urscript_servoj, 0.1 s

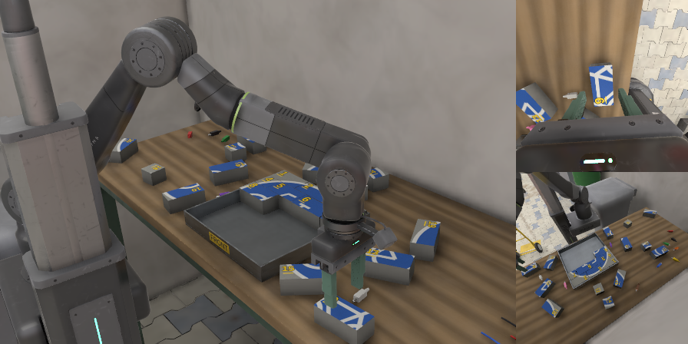R joints 139 54 56 0 70 30, -466 -372 934, 0 0 -100, -20 98 0, 60. Torso joints 456. Camera -1097 134 1555, 79 -44 -43, -52 -85 -7
servoj([2.4228, 0.9407, 0.9826, -0.0017, 1.2209, 0.5212])
rq_move(115)
set_torso([0.456])

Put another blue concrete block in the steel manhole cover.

servoj([2.4220, 0.9448, 0.9898, -0.0029, 1.2084, 0.5231])
